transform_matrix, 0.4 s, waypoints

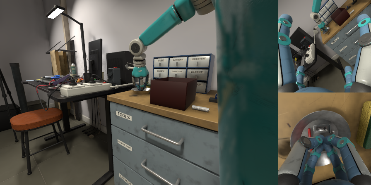R 510 -560 27, 14 -29 -95, -71 -69 10, 0, tips 0 -9 124, 6 0 123, 0 5 123, -9 0 123. L 432 128 244, -10 -99 -7, -100 10 2, 126, tips 0 73 123, 73 0 123, 0 -73 123, -73 0 123. Head -52 12. Camera 138 -73 136, 61 -77 -21, -78 -62 0
right matrix: 0.686 -0.714 0.140 0.510 -0.663 -0.692 -0.285 -0.560 0.301 0.103 -0.948 0.027; gripper: 0.000; thumb: 0.000 -0.009 0.124; index: 0.006 0.000 0.123; middle: 0.000 0.005 0.123; ring: -0.009 0.000 0.123
left matrix: 0.013 -0.995 -0.097 0.432 -0.071 0.096 -0.993 0.128 0.997 0.020 -0.070 0.244; gripper: 0.126; thumb: 0.000 0.073 0.123; index: 0.073 0.000 0.123; middle: 0.000 -0.073 0.123; ring: -0.073 0.000 0.123
head: -0.900 0.214

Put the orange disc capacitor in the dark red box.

right matrix: 0.681 -0.716 0.156 0.482 -0.667 -0.693 -0.271 -0.562 0.302 0.081 -0.950 0.072; thumb: 0.000 0.006 0.116; index: -0.009 0.000 0.113; middle: 0.000 -0.011 0.111; ring: 0.009 0.000 0.112
left matrix: 0.012 -0.995 -0.097 0.432 -0.071 0.096 -0.993 0.128 0.997 0.019 -0.070 0.244
head: -0.901 0.214
